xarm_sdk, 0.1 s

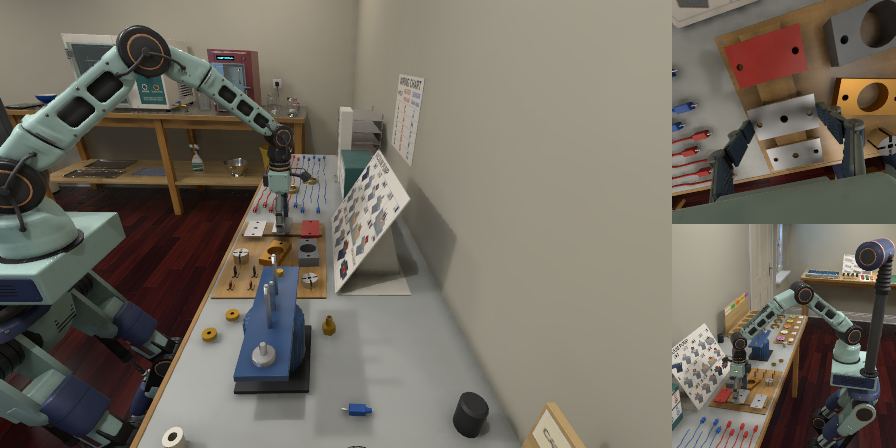R 513 305 39, 0 1 -100, 0 -100 -1, 105. Base. Camera 631 -600 514, 6 88 -47, 100 -5 3
arm.set_servo_cartesian([513.4, 305.2, 39.5, -179.6, 0.1, -0.2])
arm.set_gripper_position(644)
base.move(0.0, 0.0, 0.0)

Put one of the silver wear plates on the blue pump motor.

arm.set_servo_cartesian([514.8, 294.1, 81.5, -179.6, 0.1, -0.2])
arm.set_gripper_position(609)
base.move(0.1, 0.2, 0.0)
